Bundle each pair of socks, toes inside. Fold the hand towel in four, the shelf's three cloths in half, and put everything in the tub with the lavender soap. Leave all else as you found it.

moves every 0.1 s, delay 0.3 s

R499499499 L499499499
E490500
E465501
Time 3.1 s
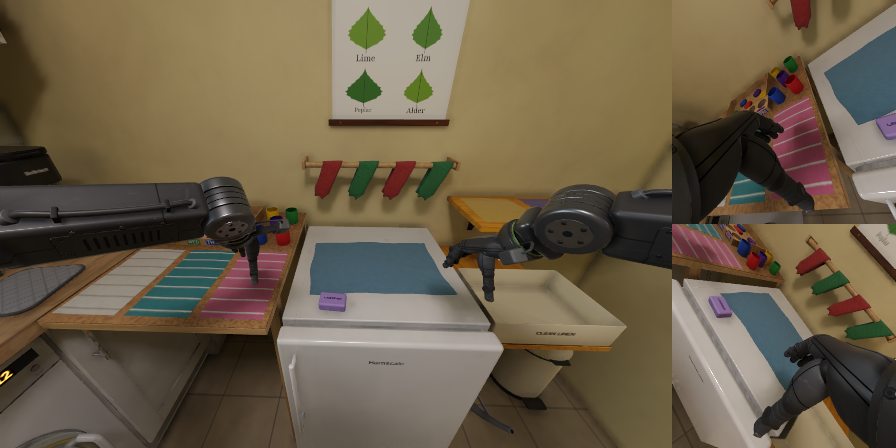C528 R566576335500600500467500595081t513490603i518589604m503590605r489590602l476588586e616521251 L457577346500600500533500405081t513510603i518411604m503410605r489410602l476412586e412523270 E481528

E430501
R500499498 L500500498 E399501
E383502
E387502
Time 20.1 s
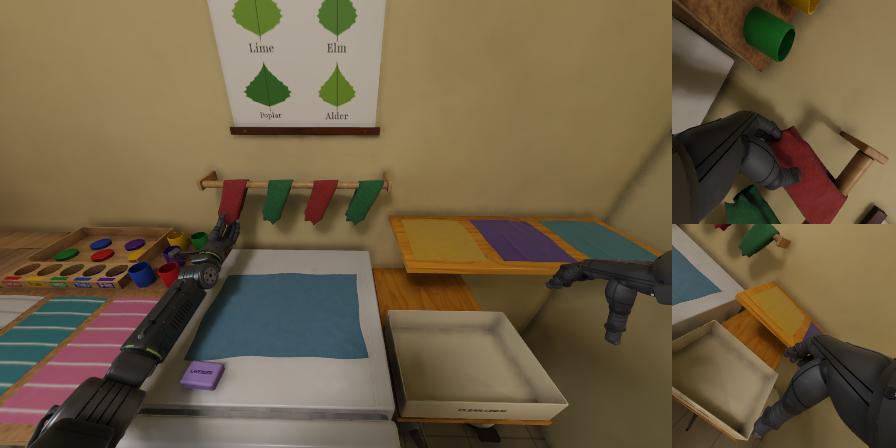C532 R598574308500600500500500600081t513490603i518589604m503590605r489590602l476588586e618520213 L415588403519428567518435426028t512481604i518440605m504441605r490440602l477438592e413605282 E500532

Lt500496500i500503500m500505500r500505500l500505500
Li500503500m500505500r500505500l500505500
Lt500496500i500503500m500505500r500505500l500505500
Lt500496500i500503500m500505500r500505500l500505500
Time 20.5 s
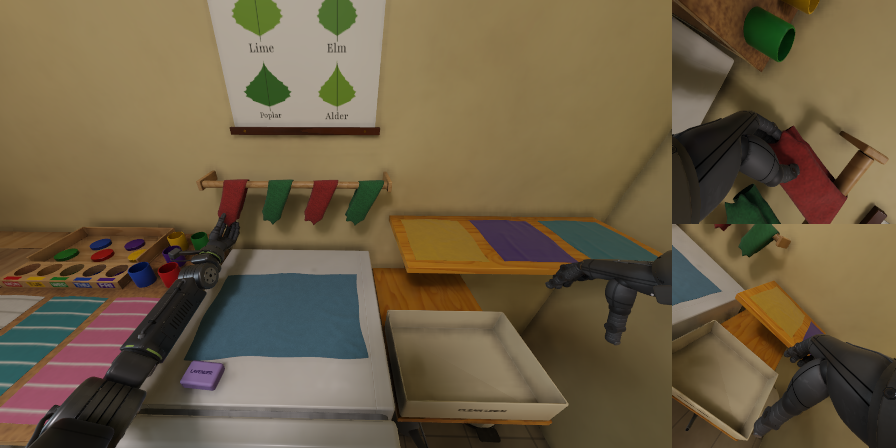C532 R598574308500600500500500600081t513490603i518589604m503590605r489590602l476588586e618520213 L415588403519428567517435426018t513476604i518444605m504447605r490446602l477444592e413605282 E500532

Lt500496500i500503500m500505500r500505500l500505500
Lt500496500i500504500m500505500r500505500l500505500
Lt500496500m500505500r500505500l501506500
Lt500496500i500504500m500505499r500505500l501506500
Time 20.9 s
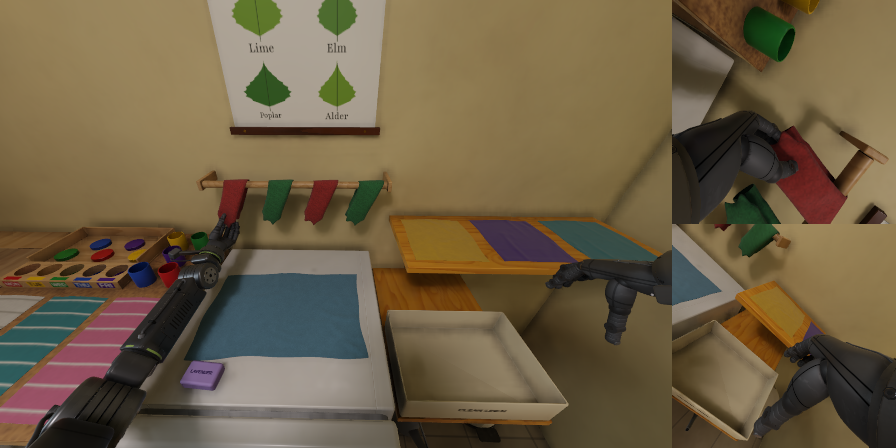C532 R598574308500600500500500600081t513490603i518589604m503590605r489590602l476588586e618520213 L415588403519428567517435426008t513471604i518448605m504454606r490453602l476451592e413605282 E500532

Lt500495500i500504500m500506499r500505500l501506500
Lt500495500r500505500
Lt500494500i500504501
Lt500492499i500504500m500504499
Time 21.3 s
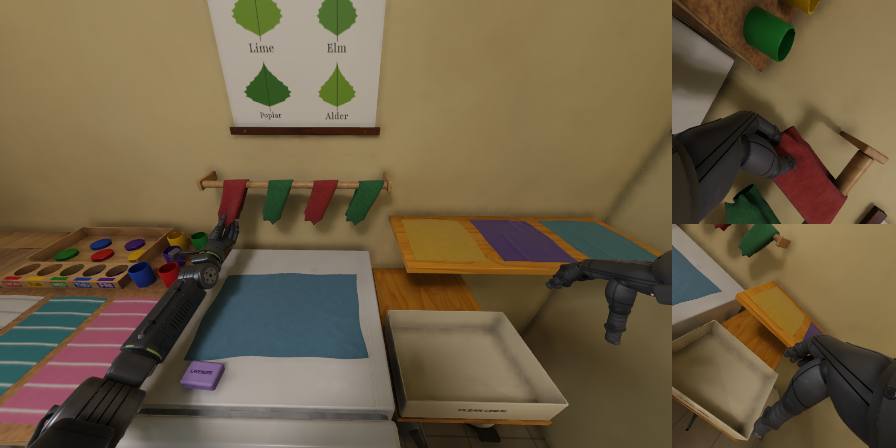C532 R598574308500600500500500600081t513490603i518589604m503590605r489590602l476588586e618520213 L415588403519428567517435426000t513468605i518452605m504458606r490458602l477457592e413605282 E500532

Li500506499
Lt500495498i500507498m500503498
Lt502478492i499512496m501508496
Lt504463482i498520491m502512493
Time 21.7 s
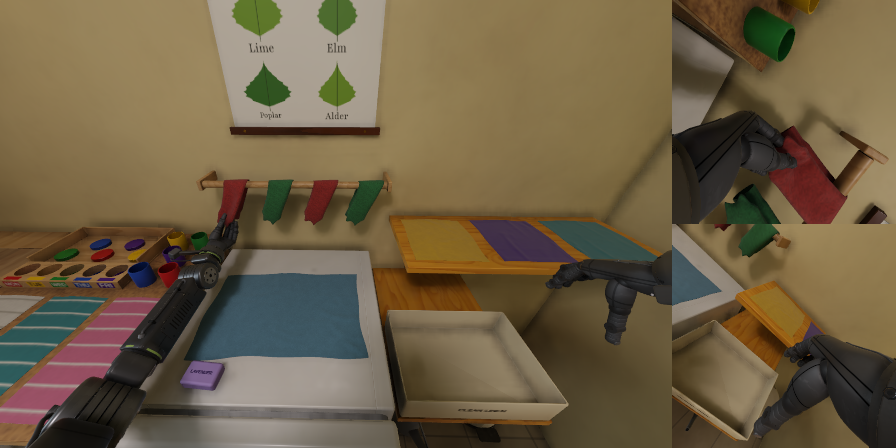C532 R598574308500600500500500600081t513490603i518589604m503590605r489590602l476588586e618520213 L415588403519428567517435426000t513467606i518455606m503458607r490462602l477460592e413605282 E500532

Lt506453471i497525486m502515491
hold
Lt507455471
hold
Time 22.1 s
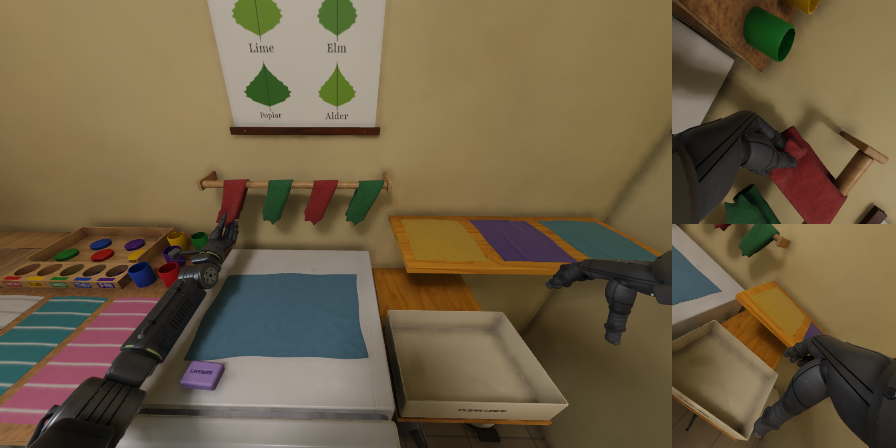C532 R598574308500600500500500600081t513490603i518589604m503590605r489590602l476588586e618520213 L415588403519428567517435426000t513465606i518456606m502459606r490462602l477460592e413605282 E500532

hold
L501496494499500507500
L502493488499500513500
L502490483499499519500
L502490481499499520500
L502489481499499521500
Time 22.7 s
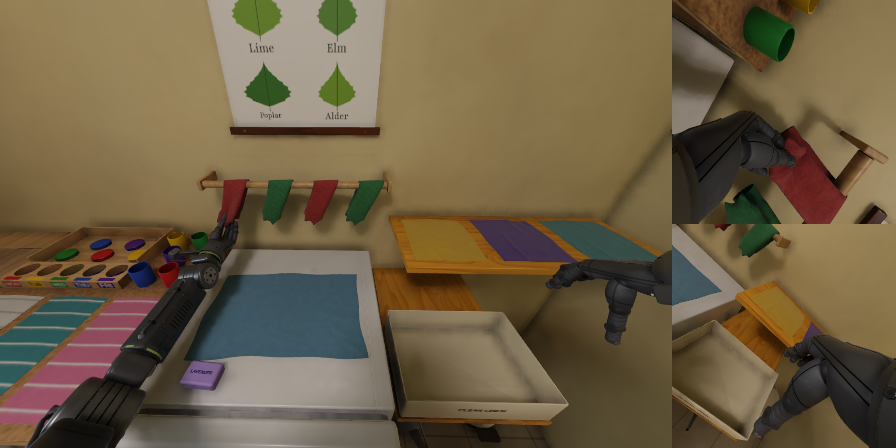C532 R598574308500600500500500600081t513490603i518589604m503590605r489590602l476588586e618520213 L415588402522429567520435426000t513464606i518455606m503459607r490462602l477460592e412606280 E500532

L502489482499499521500
L503489482499499521500
L503489482499499521500
L503489481499499521500
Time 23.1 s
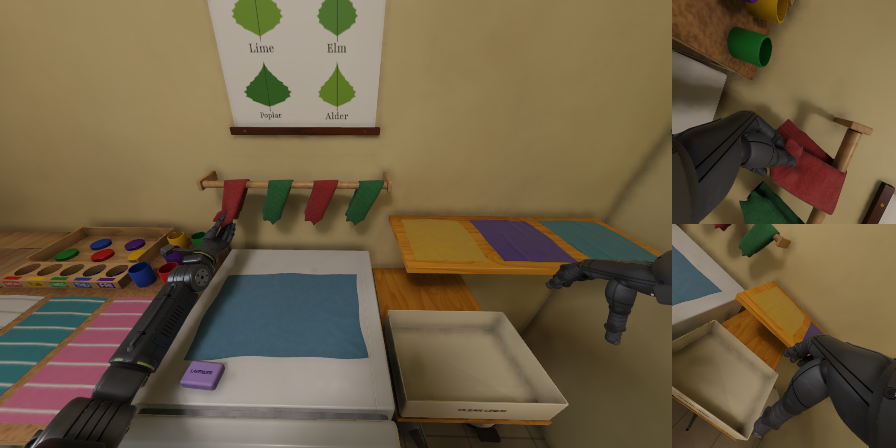C532 R598574308500600500500500600081t513490603i518589604m503590605r489590602l476588586e618520213 L416585397536437569535441428000t513464605i518455606m503459607r490462602l477460592e410609275 E500532

L503490482499499520500
L502493487499499514500
hold
hold
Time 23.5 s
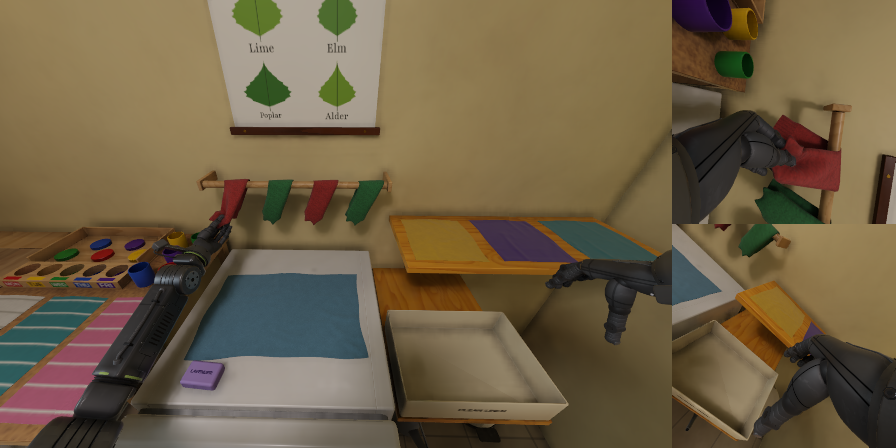C532 R598574308500600500500500600081t513490603i518589604m503590605r489590602l476588586e618520213 L418582391550449571550450429000t513464605i518455606m503459607r490462602l477460592e407611270 E500532

hold
hold
hold
hold
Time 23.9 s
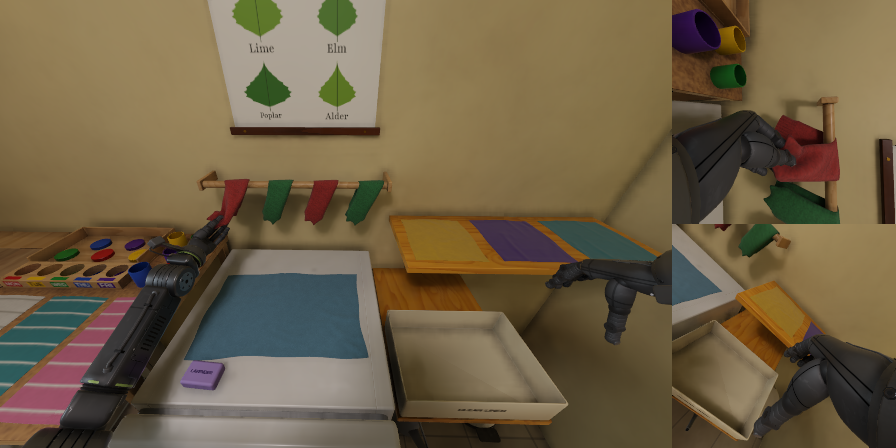C532 R598574308500600500500500600081t513490603i518589604m503590605r489590602l476588586e618520213 L418581389554455571555454430000t513464605i518455606m503459607r490462602l477460592e407611269 E500532

L500494496500501508500
L502489493500501515500
L502485490500500521500
L503485489500500522500
L503485489500500523500
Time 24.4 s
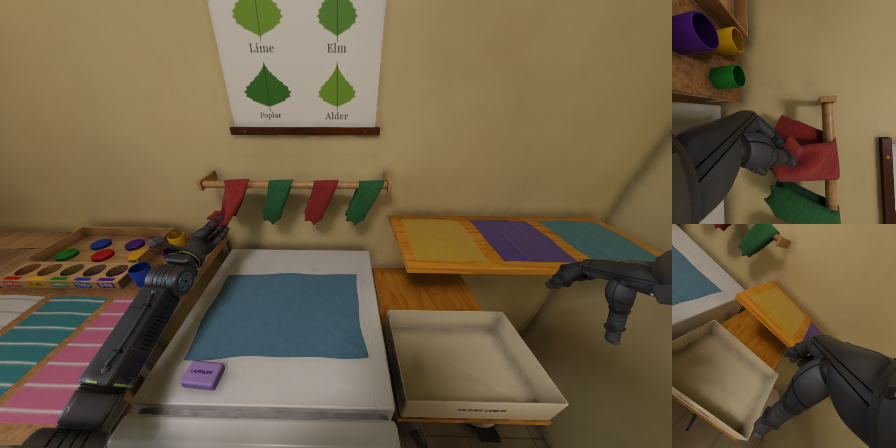C532 R598574308500600500500500600081t513490603i518589604m503590605r489590602l476588586e618520213 L418580388556457571556456430000t513464605i518455606m503459607r490462602l477460592e406610269 E500532

L503485489500501523500
L504484489501501523500
L503484489501501523500
L503484488501500523500
